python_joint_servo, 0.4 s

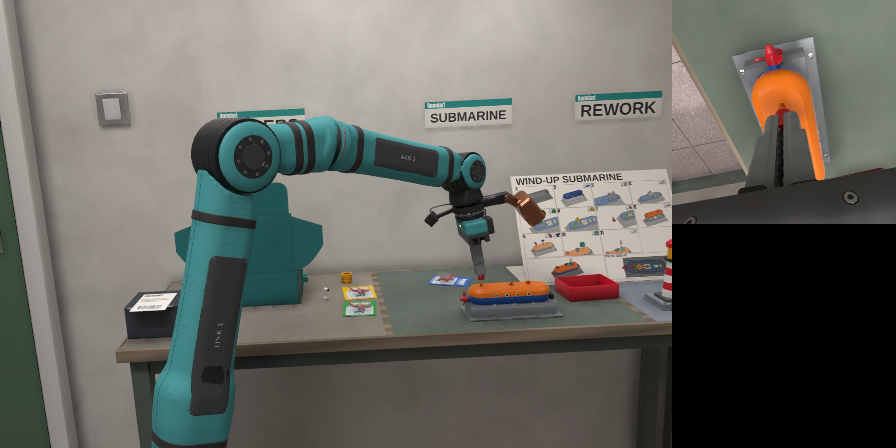R joints 70 9 95 -7 68 38, 286 -682 907, -5 -16 -99, 96 -28 -1, 3. Base. Camera -933 0 1310, 94 -27 -20, -29 -96 -5
arm.servo_j([1.219, 0.164, 1.653, -0.114, 1.187, 0.666])
arm.gripper.move(0.003)
base.move(0.000, 0.000, 0.000)

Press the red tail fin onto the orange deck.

arm.servo_j([1.221, 0.162, 1.674, -0.108, 1.158, 0.665])
arm.gripper.move(0.000)
